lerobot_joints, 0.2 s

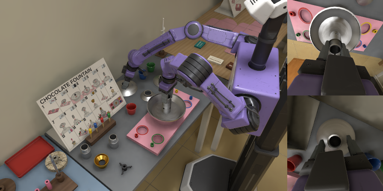R joints 101 6 36 53 -38 -47 31, 704 -122 45, 33 8 -94, 24 -97 0, 72. L joints 140 10 45 113 -29 -60 65, 405 39 164, 0 0 -100, -28 -96 0, 38. Torso joints 742. Base. Camera 208 963 1116, 23 -67 -71, -95 -33 0
{"right_j1.pos": 101.4, "right_j2.pos": 5.9, "right_j3.pos": 35.5, "right_j4.pos": 52.6, "right_j5.pos": -37.7, "right_j6.pos": -47.0, "right_j7.pos": 30.6, "right_grip.pos": 77, "left_j1.pos": 140.4, "left_j2.pos": 10.3, "left_j3.pos": 44.7, "left_j4.pos": 113.3, "left_j5.pos": -28.6, "left_j6.pos": -60.0, "left_j7.pos": 64.9, "left_grip.pos": 41, "t1.pos": 741.9, "forward.pos": 0.0, "left.pos": 0.0, "turn_left.pos": 0.0}

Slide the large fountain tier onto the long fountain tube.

{"right_j1.pos": 101.5, "right_j2.pos": 5.6, "right_j3.pos": 35.3, "right_j4.pos": 52.6, "right_j5.pos": -37.7, "right_j6.pos": -46.9, "right_j7.pos": 31.3, "right_grip.pos": 35, "left_j1.pos": 140.5, "left_j2.pos": 10.3, "left_j3.pos": 44.7, "left_j4.pos": 113.3, "left_j5.pos": -28.5, "left_j6.pos": -60.0, "left_j7.pos": 64.9, "left_grip.pos": 30, "t1.pos": 741.9, "forward.pos": 0.0, "left.pos": 0.0, "turn_left.pos": 0.0}
